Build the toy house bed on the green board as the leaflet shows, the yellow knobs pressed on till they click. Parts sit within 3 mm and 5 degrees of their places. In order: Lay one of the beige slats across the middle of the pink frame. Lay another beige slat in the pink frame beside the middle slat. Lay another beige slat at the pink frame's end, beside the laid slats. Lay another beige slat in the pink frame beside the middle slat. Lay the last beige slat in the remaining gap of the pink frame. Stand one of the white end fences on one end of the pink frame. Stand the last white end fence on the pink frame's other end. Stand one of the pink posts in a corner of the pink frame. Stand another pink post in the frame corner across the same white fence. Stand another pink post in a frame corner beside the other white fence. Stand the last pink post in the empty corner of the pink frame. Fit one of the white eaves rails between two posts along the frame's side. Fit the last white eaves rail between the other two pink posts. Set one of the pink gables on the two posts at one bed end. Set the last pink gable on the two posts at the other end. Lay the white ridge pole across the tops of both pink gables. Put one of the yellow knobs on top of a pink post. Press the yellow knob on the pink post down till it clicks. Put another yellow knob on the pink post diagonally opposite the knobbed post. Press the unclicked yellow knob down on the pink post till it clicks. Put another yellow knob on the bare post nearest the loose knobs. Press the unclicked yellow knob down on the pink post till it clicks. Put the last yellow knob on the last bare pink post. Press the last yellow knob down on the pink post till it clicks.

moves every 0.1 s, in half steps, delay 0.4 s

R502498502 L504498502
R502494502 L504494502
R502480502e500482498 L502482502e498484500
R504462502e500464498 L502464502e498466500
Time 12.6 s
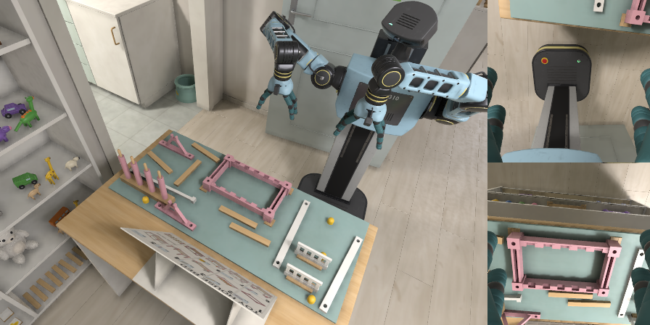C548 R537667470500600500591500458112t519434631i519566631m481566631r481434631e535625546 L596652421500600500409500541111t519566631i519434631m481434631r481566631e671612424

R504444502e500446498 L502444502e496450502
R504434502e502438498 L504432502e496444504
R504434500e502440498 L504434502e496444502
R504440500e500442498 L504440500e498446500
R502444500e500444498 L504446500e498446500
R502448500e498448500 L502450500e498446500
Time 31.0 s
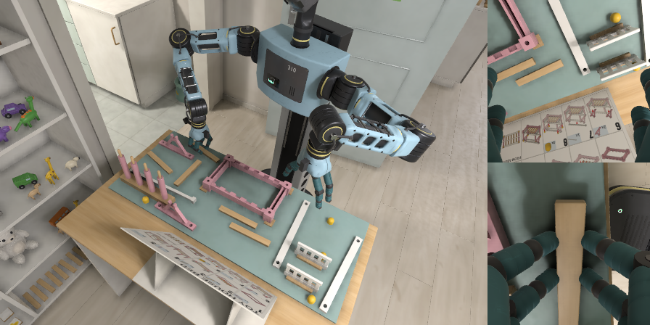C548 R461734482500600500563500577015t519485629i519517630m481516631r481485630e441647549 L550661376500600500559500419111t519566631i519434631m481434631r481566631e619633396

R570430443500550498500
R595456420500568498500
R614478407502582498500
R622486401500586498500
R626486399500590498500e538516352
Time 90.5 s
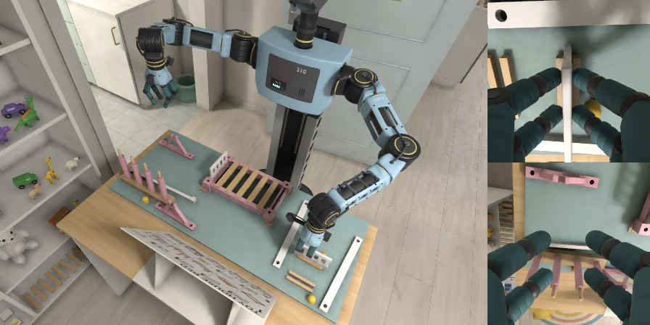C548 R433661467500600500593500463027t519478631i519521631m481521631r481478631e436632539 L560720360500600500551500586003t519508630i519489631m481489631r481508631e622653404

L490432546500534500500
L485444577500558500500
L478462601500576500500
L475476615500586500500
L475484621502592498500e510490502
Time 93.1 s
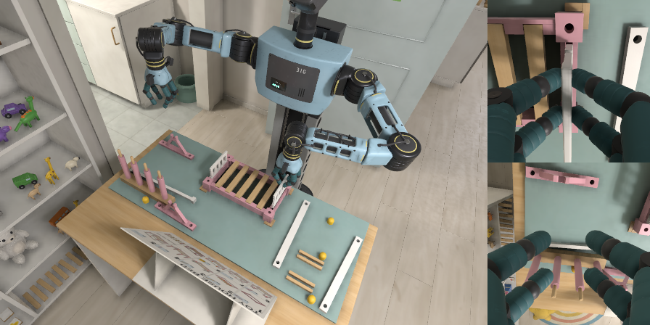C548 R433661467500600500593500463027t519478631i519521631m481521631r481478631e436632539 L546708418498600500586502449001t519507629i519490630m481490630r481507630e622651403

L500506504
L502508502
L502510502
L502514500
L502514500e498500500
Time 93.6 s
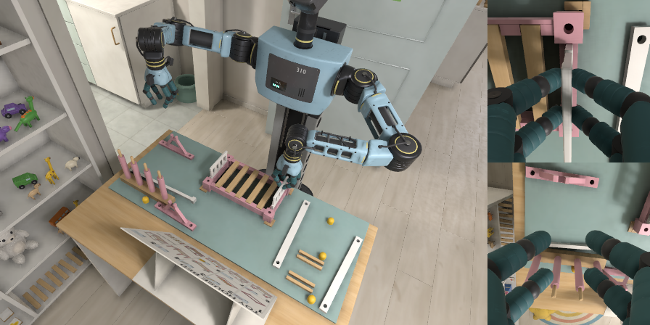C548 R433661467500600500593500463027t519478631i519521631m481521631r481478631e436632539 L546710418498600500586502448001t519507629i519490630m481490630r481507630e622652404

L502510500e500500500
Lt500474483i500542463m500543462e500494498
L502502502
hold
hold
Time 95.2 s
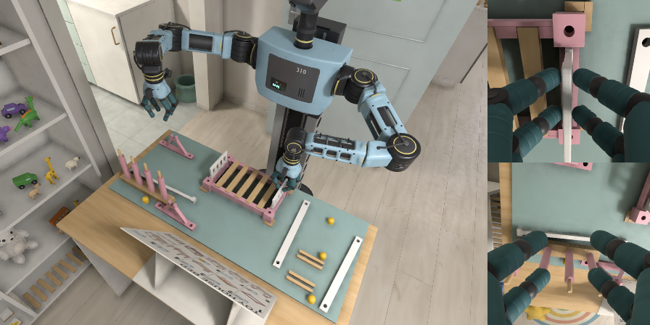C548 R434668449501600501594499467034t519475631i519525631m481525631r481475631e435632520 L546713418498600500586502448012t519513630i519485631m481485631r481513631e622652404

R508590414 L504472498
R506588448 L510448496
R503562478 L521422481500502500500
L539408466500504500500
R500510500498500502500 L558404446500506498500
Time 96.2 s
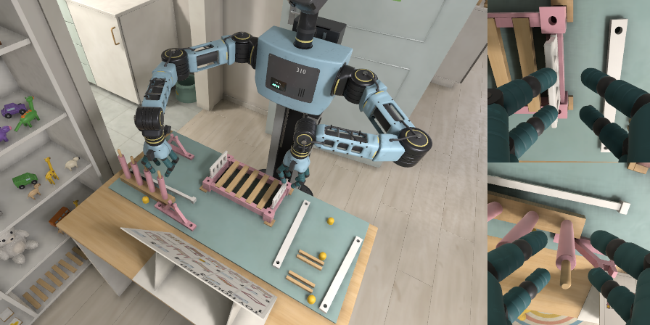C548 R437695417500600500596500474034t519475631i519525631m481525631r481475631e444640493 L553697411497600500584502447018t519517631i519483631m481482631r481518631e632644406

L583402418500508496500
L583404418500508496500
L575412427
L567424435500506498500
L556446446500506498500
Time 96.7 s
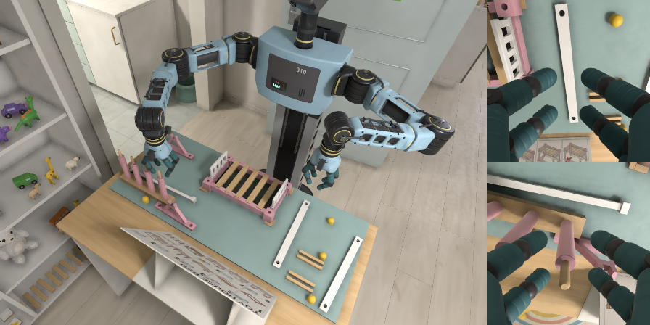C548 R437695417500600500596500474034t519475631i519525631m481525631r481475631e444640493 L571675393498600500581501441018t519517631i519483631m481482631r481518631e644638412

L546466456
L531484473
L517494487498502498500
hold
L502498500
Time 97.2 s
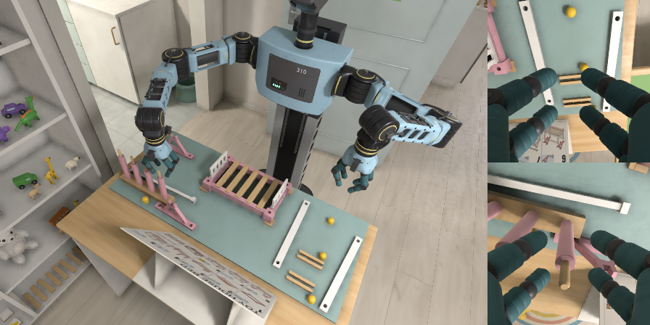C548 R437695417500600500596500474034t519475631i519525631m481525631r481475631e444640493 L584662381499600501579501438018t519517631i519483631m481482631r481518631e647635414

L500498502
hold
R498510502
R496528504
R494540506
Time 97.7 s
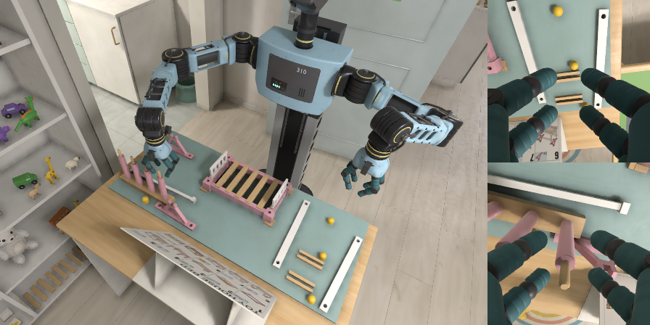C548 R437695417500600500596500474034t519475631i519525631m481525631r481475631e444640493 L587660378500600500578500437018t519517631i519483631m481482631r481518631e647635415

R496542506
R498534504
R500524504
R500512502
hold
hold
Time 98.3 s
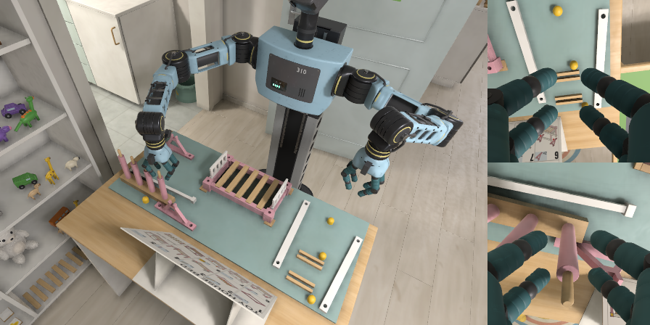C548 R436701417500600500596500473034t519475631i519525631m481525631r481475631e444643493 L587660378500600500578500437018t519517631i519483631m481482631r481518631e647635414

hold
Rm500491500r500508500
Rm500484497r500515497
Rm500482494r500518494
Rm500482493r500518493
Rm500482492r500518492
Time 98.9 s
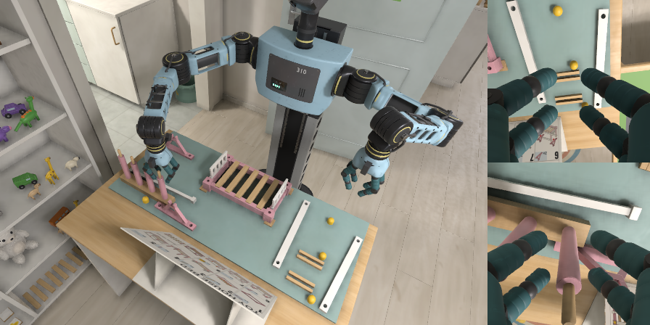C548 R436704417500600500596500474034t519475631i519525631m481524631r481476631e444644493 L587661378500600500578500437018t519517631i519483631m481482631r481518631e647635415

hold
hold
hold
hold
R502472504
R506440502498498500500
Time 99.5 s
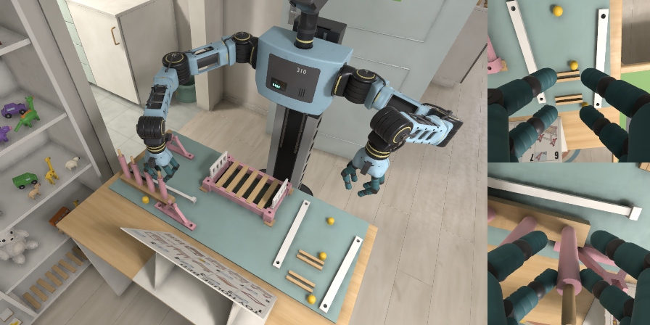C548 R436704417500600500596500474034t519475631i519525631m481516629r481484629e444644493 L587661378500600500578500437018t519517631i519483631m481482631r481518631e647635414

R522404499e498458496
R546384494500496500500e506450492
R584390489500494500500e513450477
R613408481500490500500 Le496496498
R635434476500488500500
R649454474500488498500
R655472476500488498500
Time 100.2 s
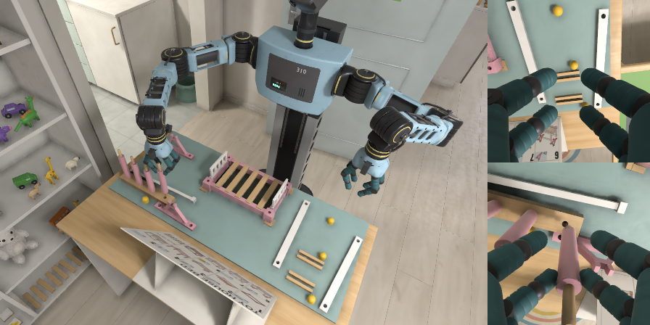C548 R442687416500600499597500475034t519475631i519525631m481516629r481484629e444636493 L587660378500600500578500437018t519517631i519483631m481482631r481518631e647635415

R657482473500488498500
R657490473500488500500
R657496473500488498500
R657502473498488498500
R657508473498486498500e578498439
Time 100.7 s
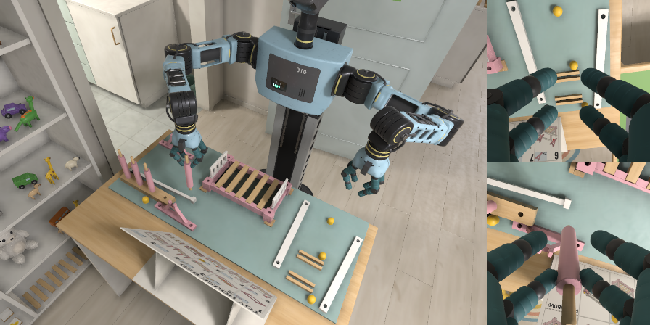C548 R469677411499600499598500483034t519475631i519525631m481516629r481484629e451632484 L587661378500600500578500437018t519517631i519483631m481482631r481518631e647634415

R657514473498486498500e589498436
R655522476498488500500e598500440
R651536476498488498500
R639550478498488498500
R605562484
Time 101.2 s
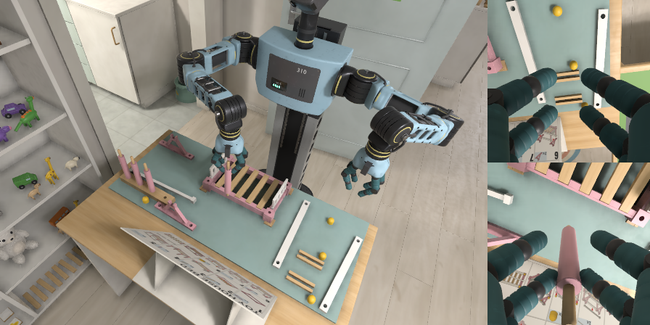C548 R504678405499600499600501493034t519475631i519525631m481516629r481484629e466631471 L587661378500600500578500437018t519517631i519483631m481482631r481518631e647634415

R570566489
R534550497498498500500
R512528499
hold
hold
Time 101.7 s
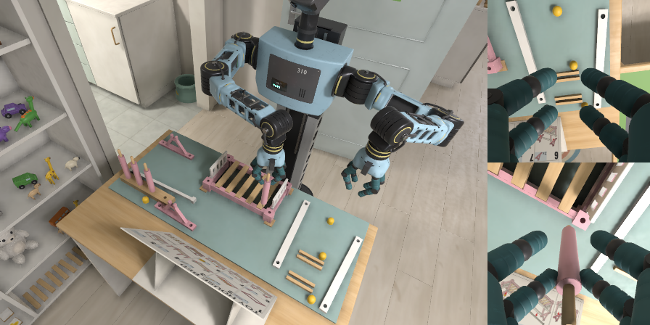C548 R529686400500600499600500499034t519475631i519525631m481516629r481484629e484636462 L587661378500600500578500437018t519517631i519483631m481482631r481518631e647634415

hold
hold
hold
R496498504
hold
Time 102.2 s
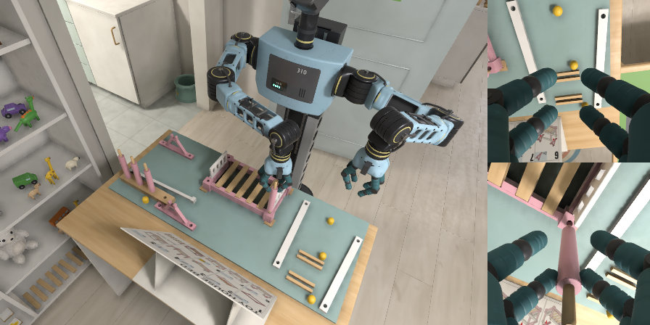C548 R532692400499600498600501500034t519475631i519525631m481516629r481484629e486637462 L587661378500600500578500437018t519517631i519483631m481482631r481518631e647634415

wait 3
R500500508500500498500
R502502512
R502504512498500498500
R502506510
R500510506
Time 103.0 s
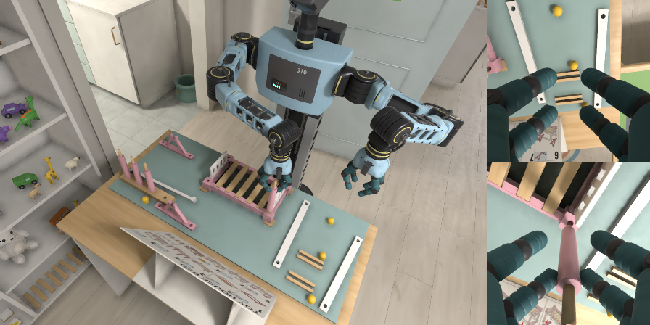C548 R532691400499600498600501500034t519475631i519525631m481516629r481484629e485637462 L587661378500600500578500437018t519517631i519483631m481482631r481518631e647634415

R500516504
R498522504
R498526504
R498526504
R500522502
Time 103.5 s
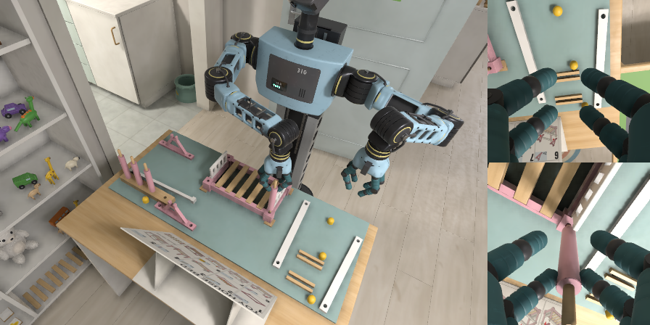C548 R532693401500600498600500500034t519475631i519525631m481516629r481484629e484638462 L587661378500600500578500437018t519517631i519483631m481482631r481518631e647634415

R500514502
hold
hold
hold
Rt500498500i500502500m500502499r500497499
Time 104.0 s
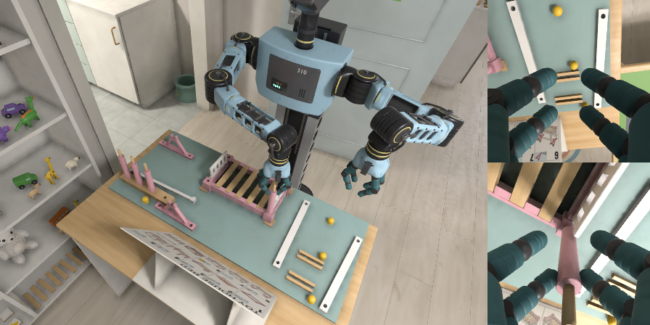C548 R532698401500600498600500500034t519475631i519525631m481516629r481484629e484641462 L587661378500600500578500437018t519517631i519483631m481482631r481518631e647634415

Rm500511499r500489499
Rm500510499r500490499
Rm500511499r500489499
Rm500506501r500494501
Rm500502502r500498502
Rr500501502
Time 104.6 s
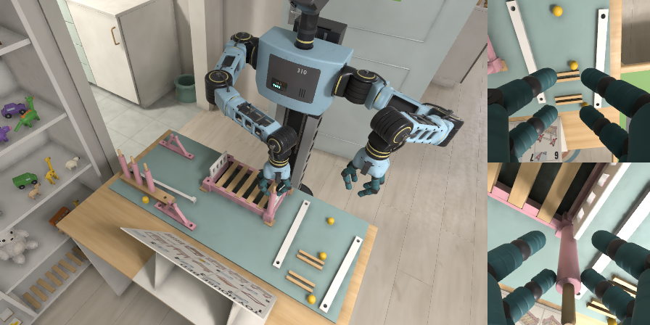C548 R532699401500600498600500500037t519473631i519527631m481523629r481477629e484641462 L587661378500600500578500437018t519517631i519483631m481482631r481518631e647634415

Rr500502502
Rm500499501
hold
hold
R498468504t500502500i500497500m500497500r500503500
R498434504t500509498i500487497m500487497r500513497e502462500
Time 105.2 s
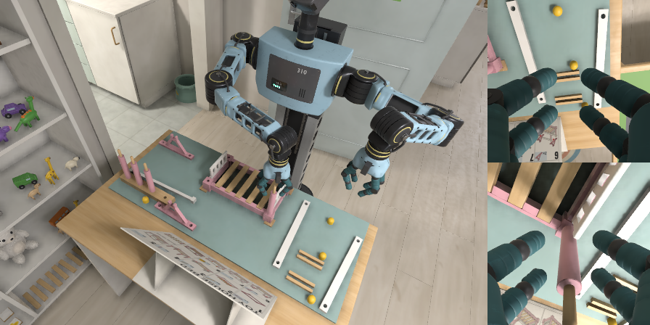C548 R532699401500600498600500500038t519473631i519527631m481527631r481473631e484641462 L587661378500600500578500437018t519517631i519483631m481482631r481518631e647634415

R490390506500502500500t500503499i500495499m500495499r500505499
R478366509500506500500t500499500i500501500m500501500r500499500
R441370516502516500500
R403390524502526500500
R365424532502536498500i500502501m500502501e412468544
R345452536502542498500e400482556
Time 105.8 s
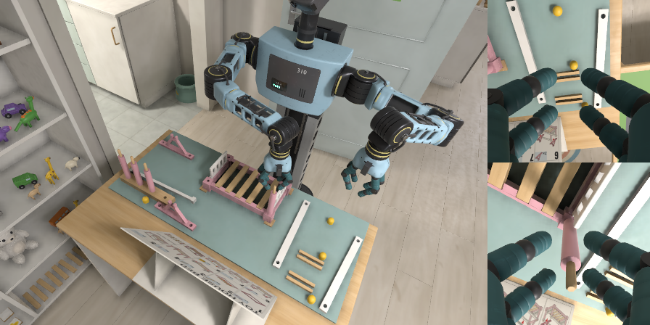C548 R531684401500600497600500499027t519478630i519521630m481521630r481479630e483634463 L587661378500600500578500437018t519517631i519483631m481482631r481518631e647634415

R333478539502546500500e401496562
R331494539502548500500e407504568
R331506539502548500500e417506568
R333514539504548500500
R333520539504548500500
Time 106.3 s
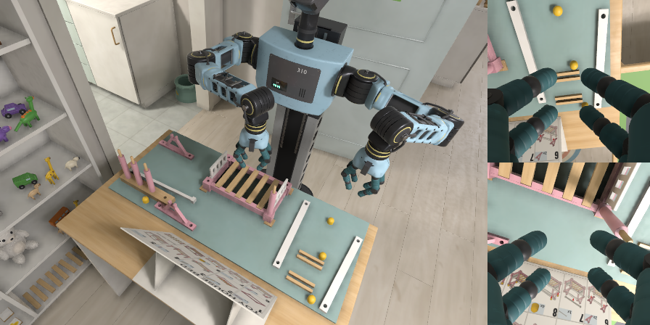C548 R506669406501600498597498475034t519475631i519525631m481525631r481475631e465627472 L587661378500600500578500437018t519517631i519483631m481482631r481518631e647634415

R331524539502548500500
R333528539502548500500
R333532539502548502500
R337538539502546502500e470514547
R341548537502546502500e478514539
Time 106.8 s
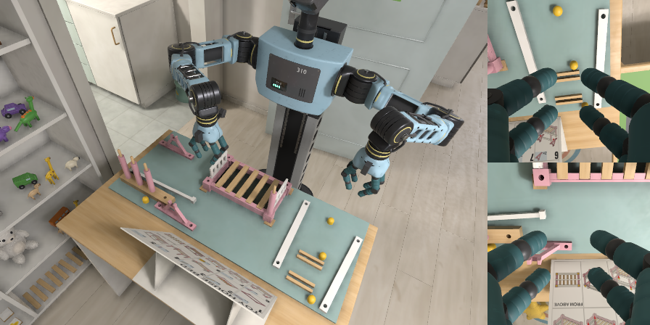C548 R468672414501600499581498441034t519475631i519525631m481525631r481475631e449630486 L587661378500600500578500437018t519517631i519483631m481482631r481518631e647634415

R349564534500542502500
R365582532500538502500
R403592524500528502500
R445592516
R478566507
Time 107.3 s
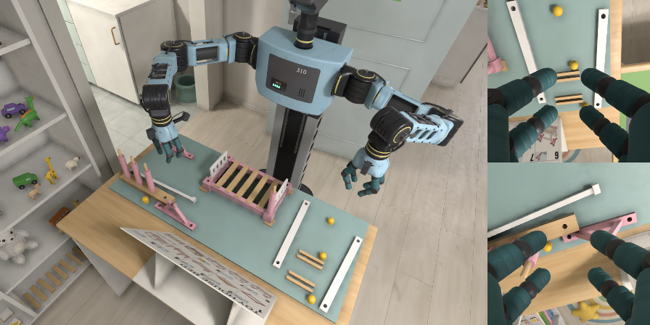C548 R439680420501600500560499420034t519475631i519525631m481525631r481475631e443634496 L587661378500600500578500437018t519517631i519483631m481482631r481518631e647634415

R494536504500502502500
hold
hold
R502500502
hold
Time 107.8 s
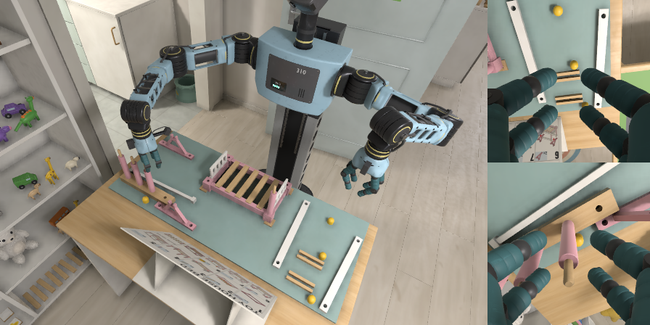C548 R426696423501600500550500413034t519475631i519525631m481525631r481475631e442640498 L587660378500600500578500437018t519517631i519483631m481482631r481518631e647635415

hold
hold
R504500502
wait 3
R500516502
R500532502
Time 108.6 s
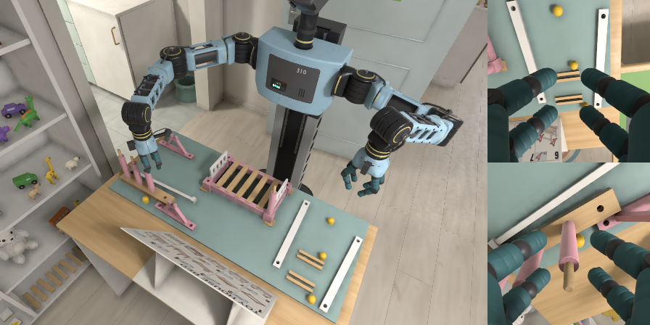C548 R426696423500600500550500413034t519475631i519525631m481525631r481475631e442640498 L587660378500600500578500437018t519517631i519483631m481482631r481518631e647635415

R500540502500502502500
R500536502
R500526502
R500516504498500500500
hold
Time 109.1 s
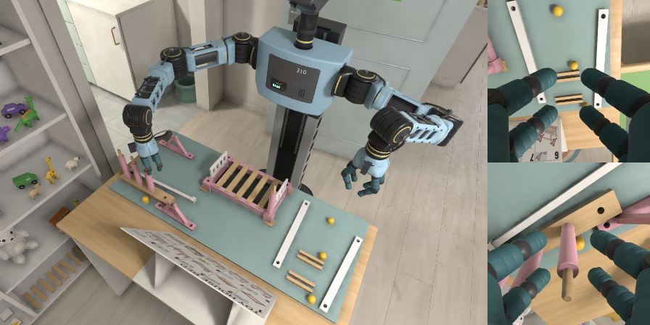C548 R426701422500600500550500413034t519475631i519525631m481525631r481475631e442642498 L587660378500600500578500437018t519517631i519483631m481482631r481518631e647635415

hold
hold
hold
Rm500491501r500508502
Rm500481494r500518494
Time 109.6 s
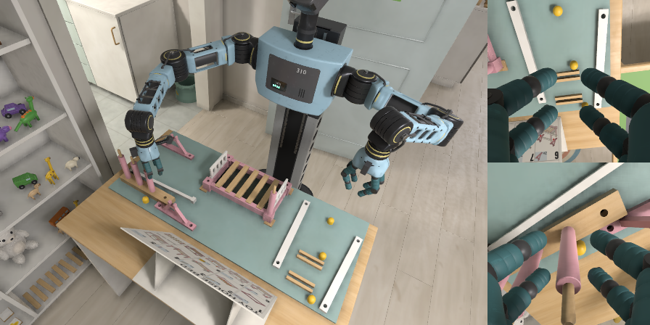C548 R426704423500600500549500413034t519475631i519525631m481525631r481475631e442644498 L587660378500600500578500437018t519517631i519483631m481482631r481518631e647635415

Rm500481494r500518494
Rm500482493r500518493
Rm500482492r500518492
hold
hold
hold
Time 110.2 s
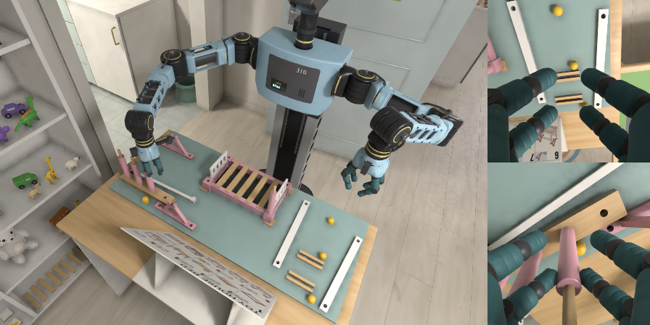C548 R426704423500600500549500413034t519475631i519525631m481516630r481483630e442644498 L587660378500600500578500437018t519517631i519483631m481482631r481518631e647635415

hold
R502470502
R506440502e500474496
R526406503e496458502
R552390506e496454508
R590400508e496458510
R623422511
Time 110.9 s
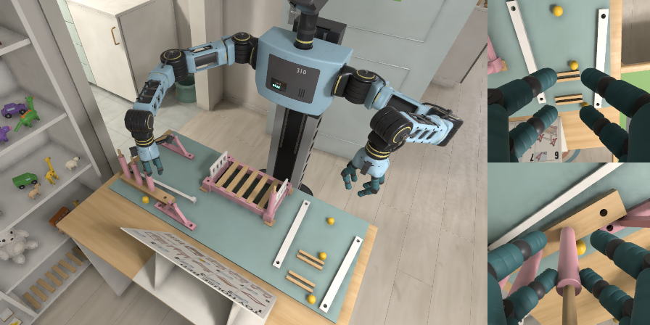C548 R426698422500600499549500413034t519475631i519525631m481516630r481484630e442642498 L587660378500600500578500437018t519517631i519483631m481482631r481518631e647634415

R645448512
R655466514
R659478513
R661482513
R663482513e520488461
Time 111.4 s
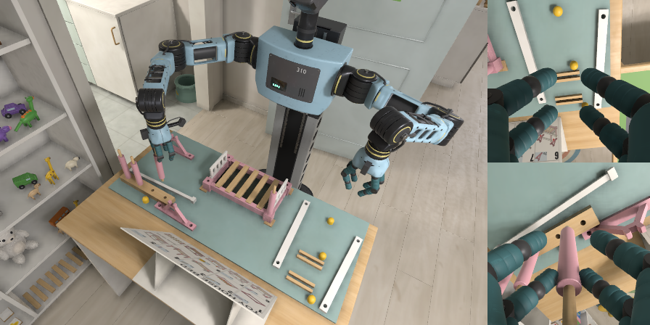C548 R444682424499600499549499413034t519475631i519525631m481516630r481484629e440635501 L587660378500600500578500437018t519517631i519483631m481482631r481518631e647634415

R661484515
R661484515
R661484515
R661484513
R661484513
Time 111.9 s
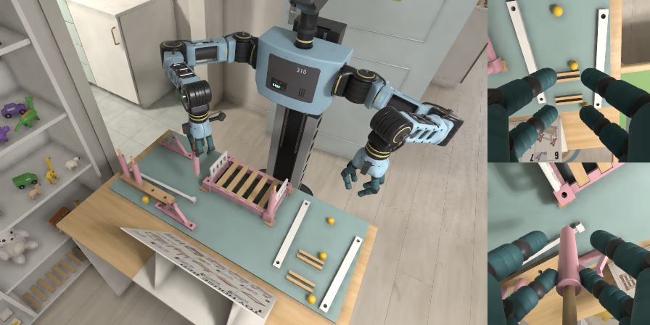C548 R477678426499600499549500413034t519475631i519525631m481516630r481484629e444633495 L587661378500600500578500437018t519517631i519483631m481482631r481518631e647634415

R661482513e571480425
R661482515498500498500
R661482515
R661486515
R661498515
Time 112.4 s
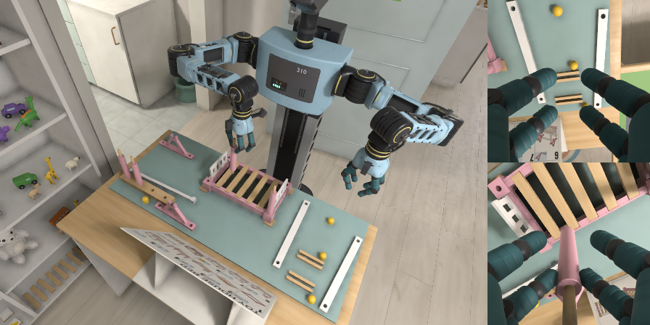C548 R509675428499600500549500413034t519475631i519525631m481516630r481484629e454630481 L587661378500600500578500437018t519517631i519483631m481482631r481518631e647634415

R655516514
R637554512e598514454
R611586511e581532465
R572600509e551540478
R538594508e527542487
